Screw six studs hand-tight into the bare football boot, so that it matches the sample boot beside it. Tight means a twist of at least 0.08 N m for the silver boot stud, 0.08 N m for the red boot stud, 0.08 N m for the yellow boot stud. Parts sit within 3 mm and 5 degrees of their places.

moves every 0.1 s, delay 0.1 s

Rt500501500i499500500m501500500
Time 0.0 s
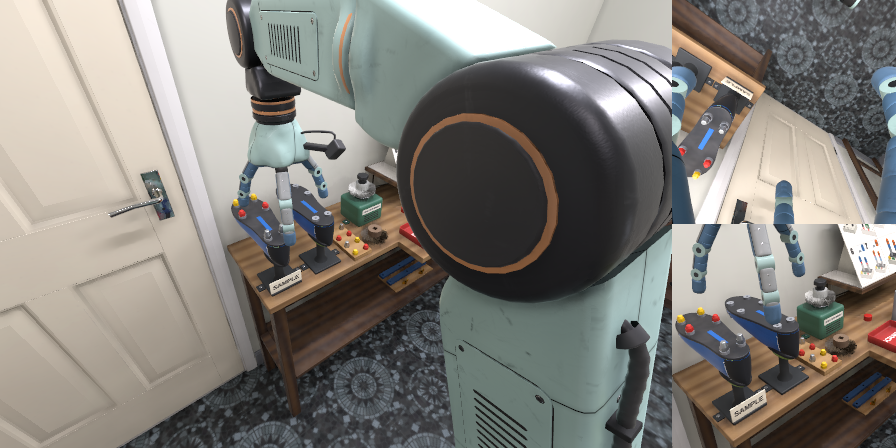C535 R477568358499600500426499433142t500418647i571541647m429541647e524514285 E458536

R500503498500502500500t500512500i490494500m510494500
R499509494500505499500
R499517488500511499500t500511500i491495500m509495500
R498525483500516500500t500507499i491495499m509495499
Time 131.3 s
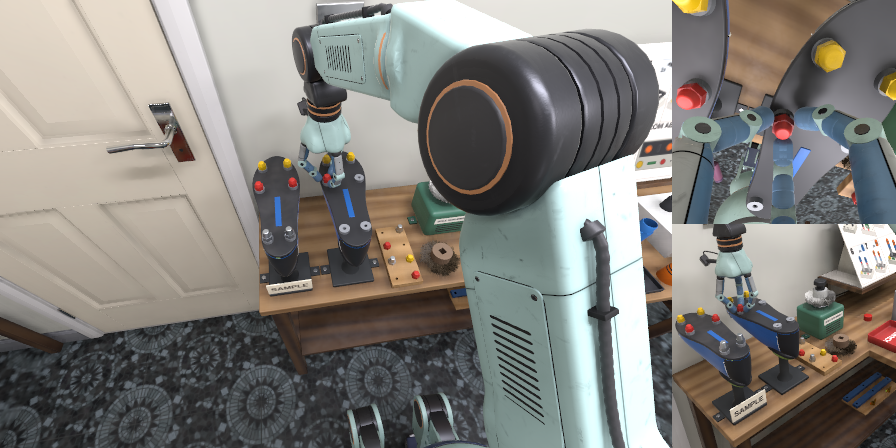C551 R493611371500600500599500513022t500481646i515510646m483509647e530528295 E491552

R500500500499444500500
R500500500500443500500
R500500500500443500500
R500500500500443500500
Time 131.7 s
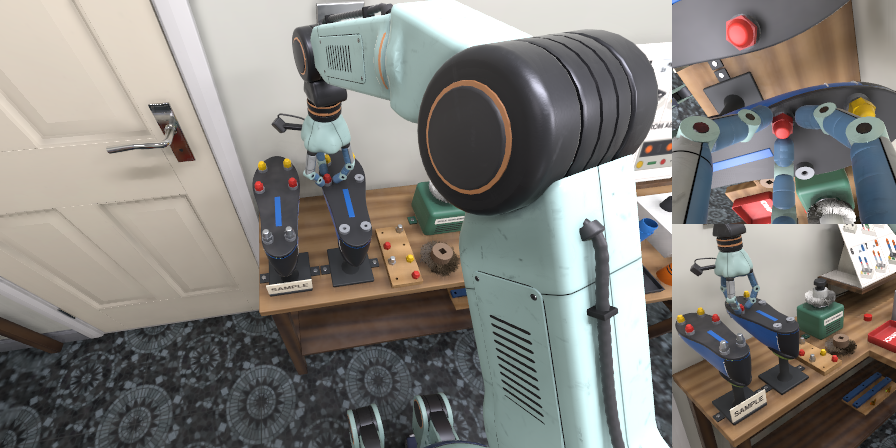C551 R493611371500600500556500583023t500481647i517510646m483510647e530528295 E491552

R500500500499443500500
R500500500499443499500
R500500500500443500500
R500500500500443500500
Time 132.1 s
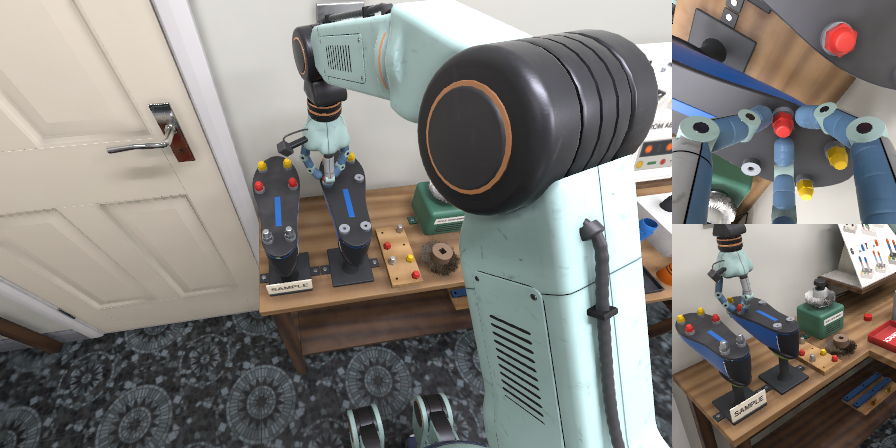C551 R493611371500600500474500597024t500481647i517510646m483510647e530528295 E491552

R501500500500443500500
R500500500499443500500
R500500500499444500500
R500500500500444500500
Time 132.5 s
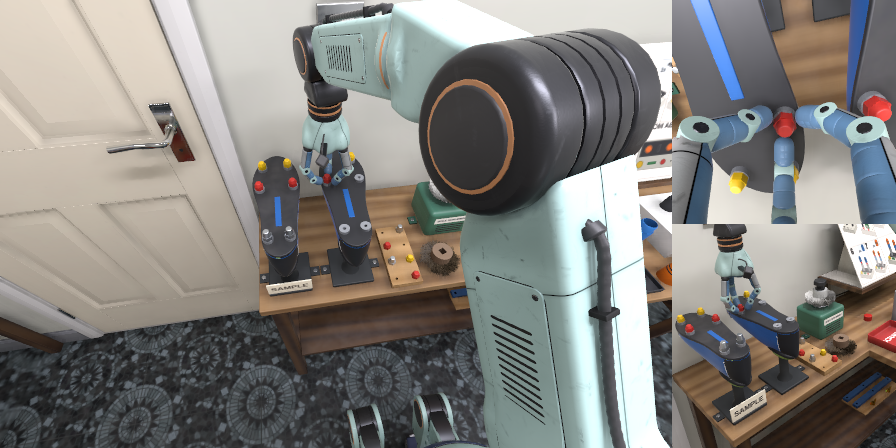C551 R493611371500600500410500544024t500481647i517510646m483510647e530528295 E491552

R500500500500443500500
R500500500500447499500
R500500500500466500500
R500500500500488500500
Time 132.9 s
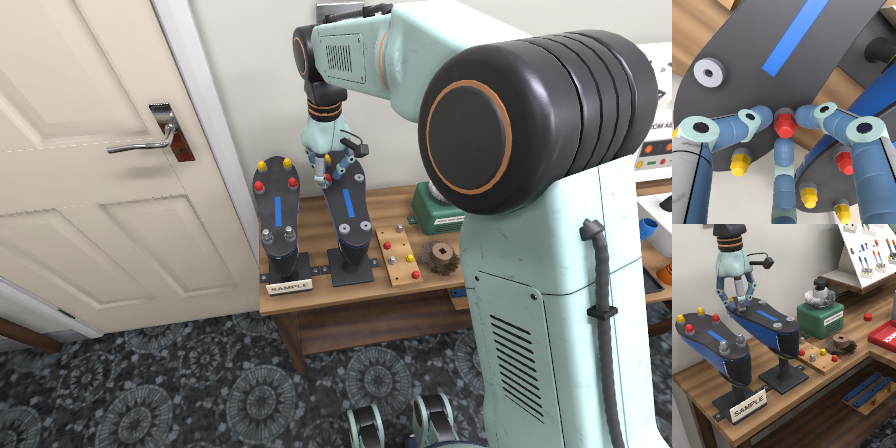C551 R493611371500600500407500464024t500481647i517510646m483510647e530528295 E491552

R500500500
hold
R500500500500500500500t500505500i496498500m504497500
R500500500
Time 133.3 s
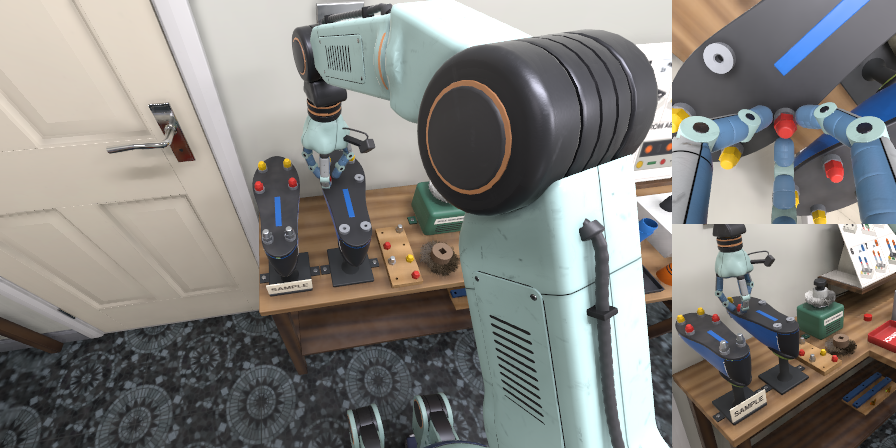C551 R493611371500600500411500454024t500481647i517510646m483510647e530528295 E491552

Rt500505500m504497500
Rt500505500i496498500m505497500
Rt500503500i500501500m505498500
Rt500503498i496498498m505498497
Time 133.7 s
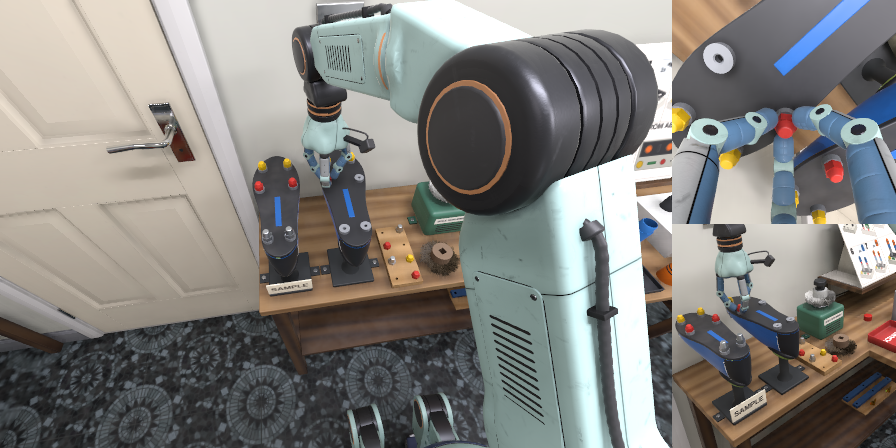C551 R493611371500600500411500454015t500486647i514508647m487507647e530528295 E491552

Rt500509495i488493493m512493492
R500500500500501500500t500512493i484490490m515491489
R500500500500505500500i485491491m515492491
R500499500500524500500
R500499500501546500500i486492492m514492492
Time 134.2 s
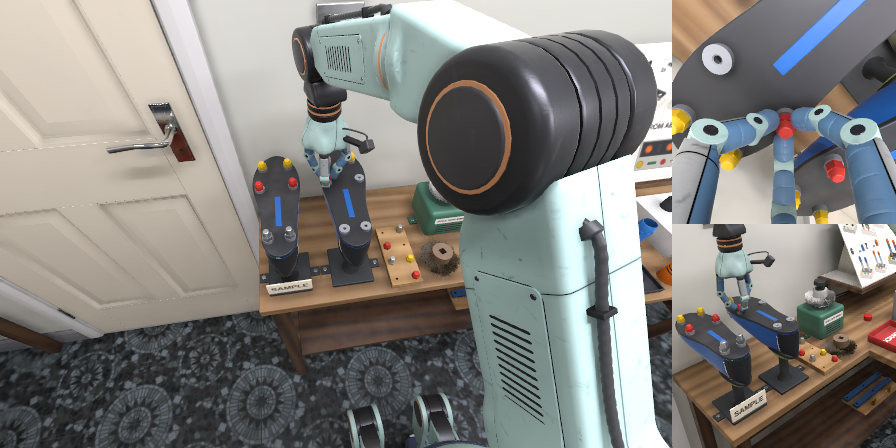C551 R493611371500600500410500457012t500487646i513507646m488507646e530528295 E491552

R500499500501556500500i484492491m514491491
R500499500500557500500t500513493i481492490m515489490
R500499500500559501500t500515492i479491488m517488488
R500499500501558500500t500516491i478491487m518487487
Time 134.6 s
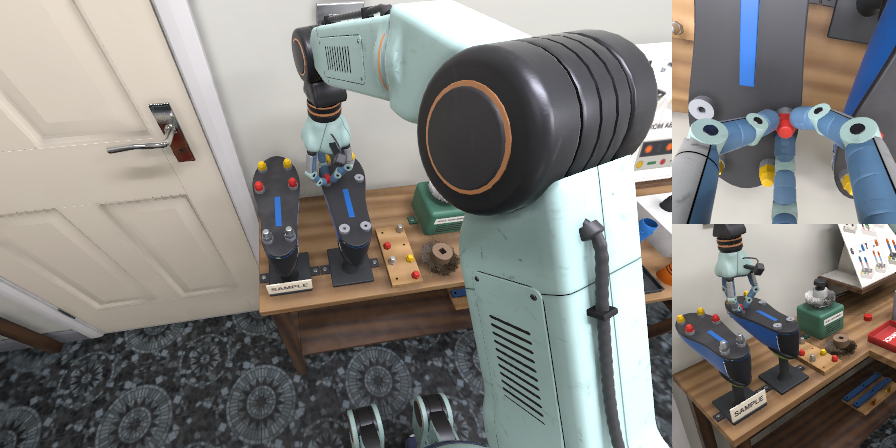C551 R494611371500600500405500531012t500487646i514506646m489507646e530528295 E491552

R500499500501558500500
R499499501500558500500
R499499501500559501500
R500499501501559500500
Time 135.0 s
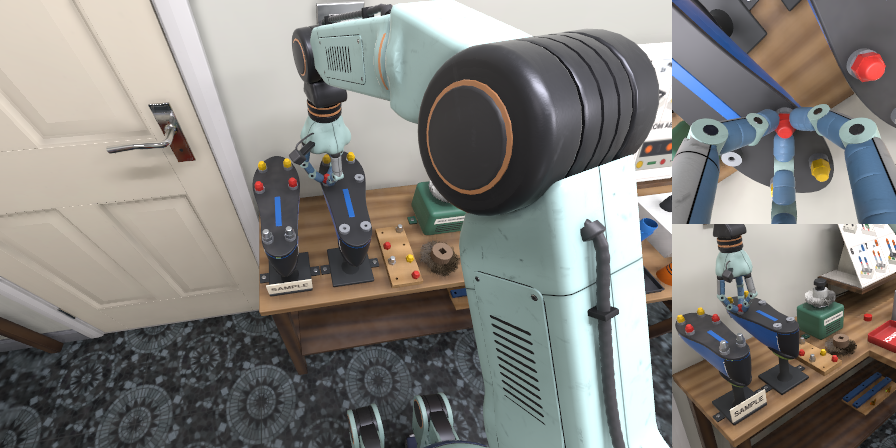C551 R494611371500600500462500592011t500487646i513506646m489506646e530528295 E491552

R500499501501558500500
R500499501501558500500
R500499501501559500500
R500499501501559500500
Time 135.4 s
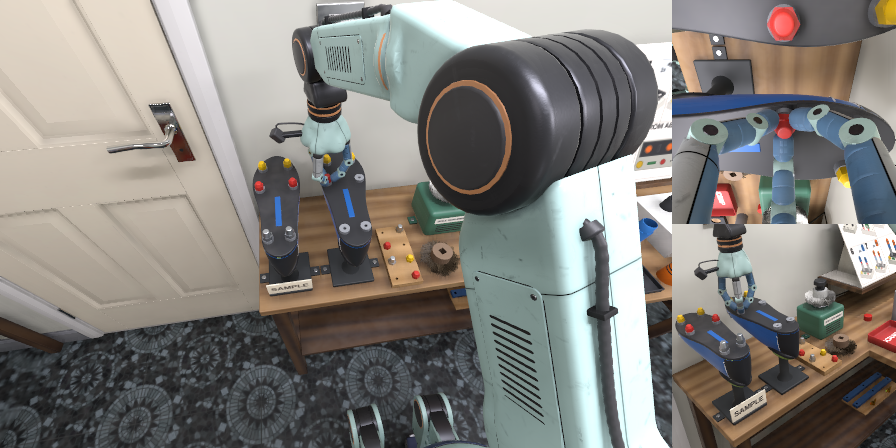C551 R493611371500600500546500589011t500487646i513506645m488506646e530528295 E491552

R500499501501558500500
R500499502501558500500
R501499502501558500500
R501499501501557500500
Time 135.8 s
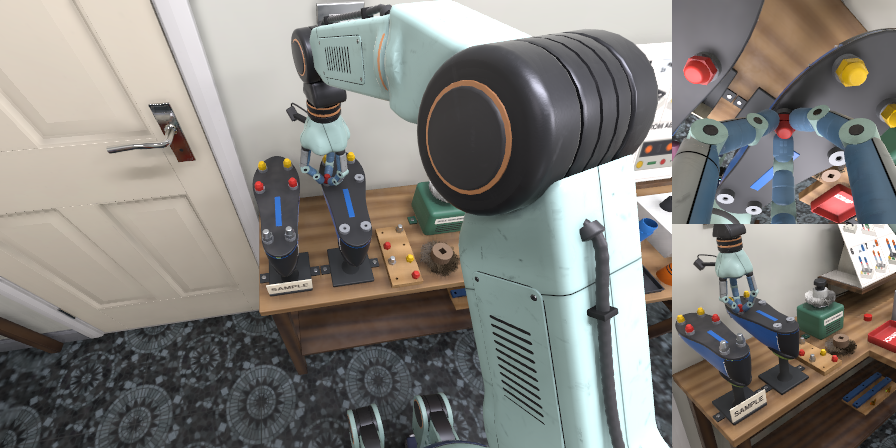C551 R493611371500600500598500521011t500487646i512506645m488506646e530528295 E491552

R501499501501558500500
R501499501501555500500
R501499502500535500500i478494488m517485487
R502499502500513500500m515483488
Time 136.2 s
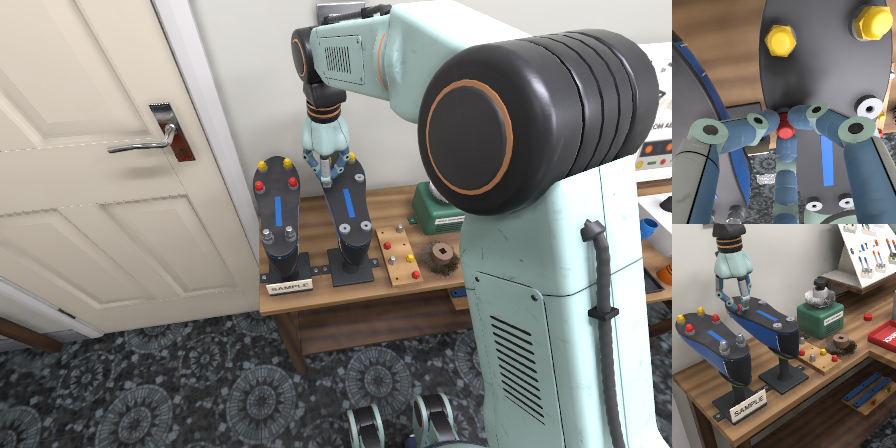C551 R493611371500600500581500442012t500487646i514504645m490509646e530528295 E491552

Ri476497488m514481488
hold
Rt500512494i483494491m513488491
Rt500504498i493499497m504495497
Rt500499500i501501500m499500500
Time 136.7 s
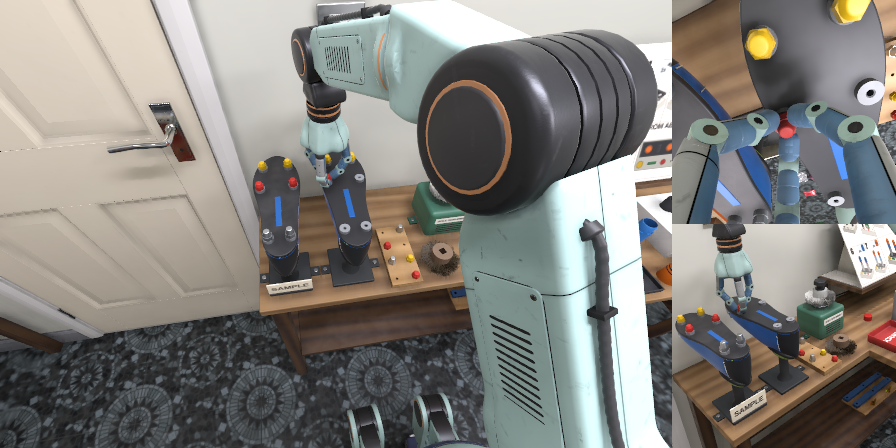C551 R493611371500600500574500433012t500487646i515503646m492510646e530528295 E491552

Rt500497500i502502500m497501500
R502499501t500497500i503502500m497501500
hold
Rt500499499i501501500
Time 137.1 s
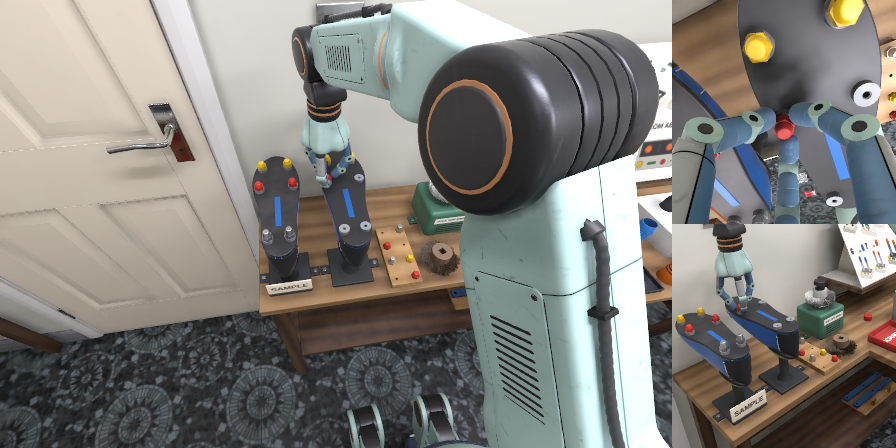C551 R493611371500600500574500433019t500483646i517504646m488512646e530528295 E491552

hold
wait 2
R500498500
R500491500t500499501i500502500m497499500
R501483500500498500500i499503501
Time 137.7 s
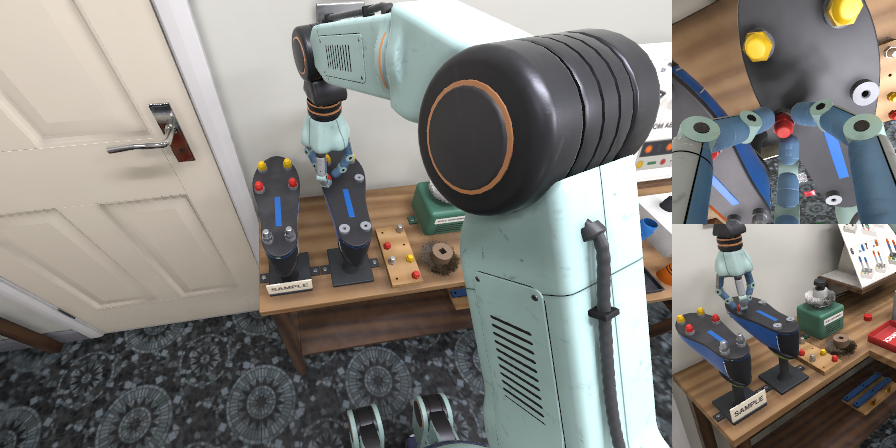C551 R493610371500600500574500433020t500482645i518505646m488512646e530528295 E491552

R504476498500488500500t500498501i499504501m496499501
R508474497500476500500m497499501
R512483495499463500500
R515494493499453500500i500501500m499499500
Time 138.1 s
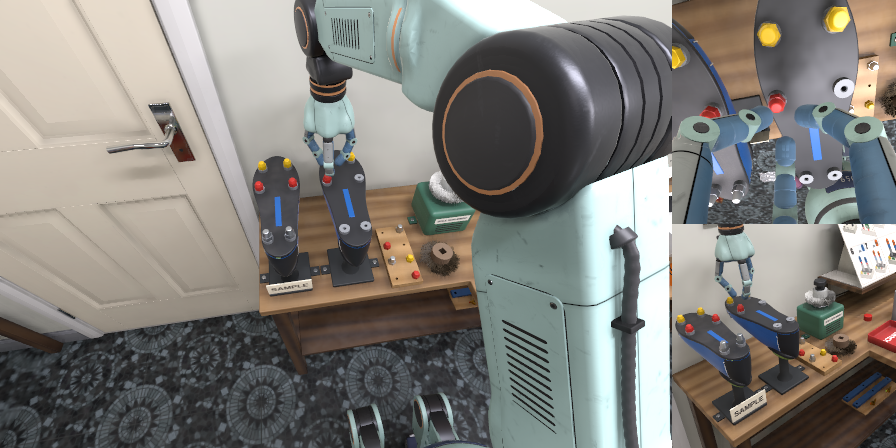C551 R496600371500600500589500453023t500481646i517509647m484511647e532525293 E491552

R516500493500449500500
R517500493500447500500
R517500493500447499500
R517501493499447499500
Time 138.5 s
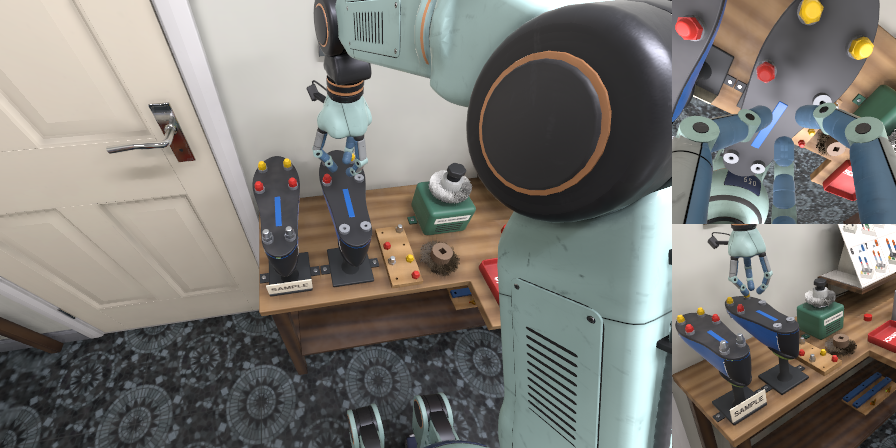C551 R503600368500600500596500527023t500480646i517510647m483510647e535522289 E491552

R516501493499447500500
R516501493499448500500
R516500493500448500500
R517501493500447500500
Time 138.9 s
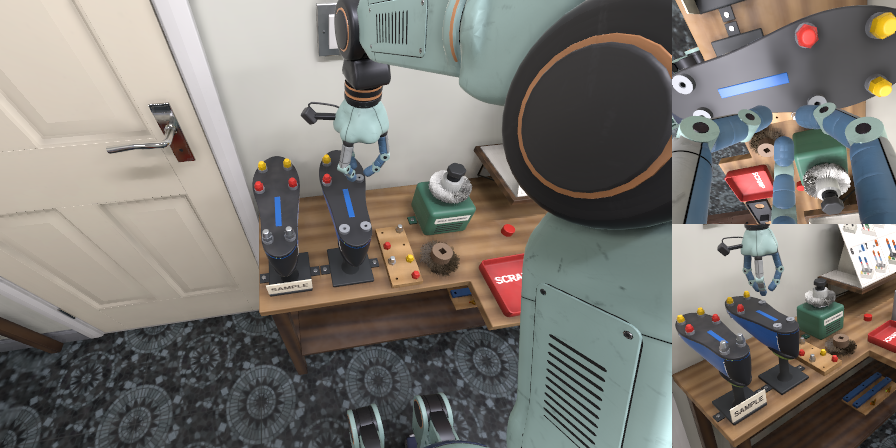C551 R510600364500600500548500588023t500480646i517510647m483510647e539519285 E491552

R517501493499448499500
R516501493499448499500
R516500493499447500500
R517500493500447500500
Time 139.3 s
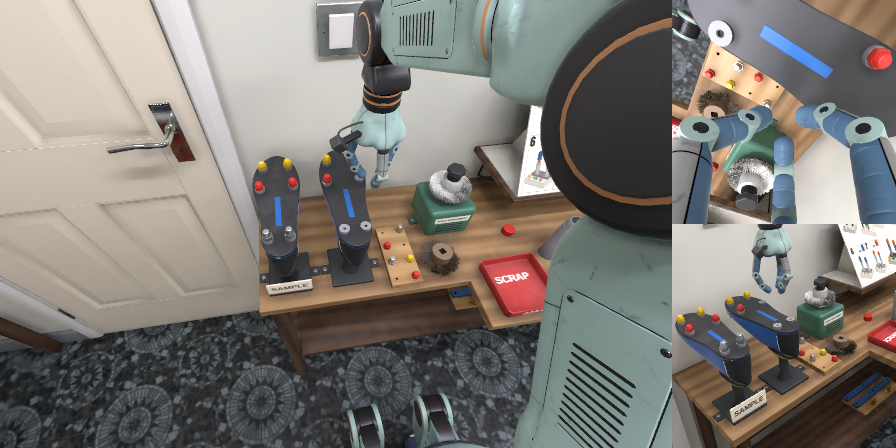C551 R517601361500600500472500596023t500480646i517510647m483510647e541516281 E491552

R516501493500448500500
R516501493499447499500
R516504493499448499500
R516508494500449500500
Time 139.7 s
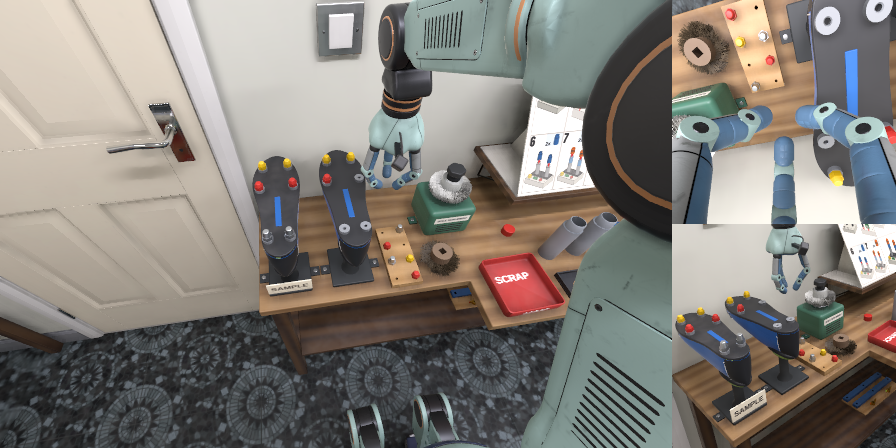C551 R524601359500600500412500548023t500480646i517510647m483510647e544514278 E491552

R515521494500453500500
R513536494500460499500
R507549497500476499500
R502555500500491500500
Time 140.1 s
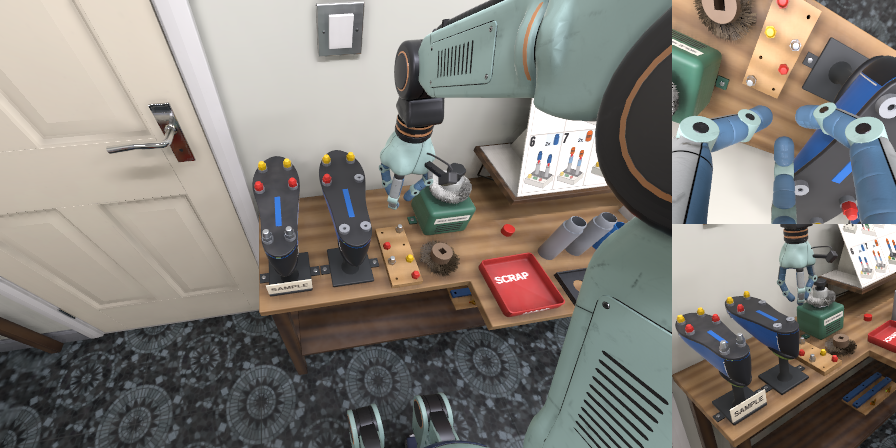C551 R530613356500600500401500486023t500480646i517510647m483510647e545514278 E491552

R500557500
R500555500
R500547500
R500537500
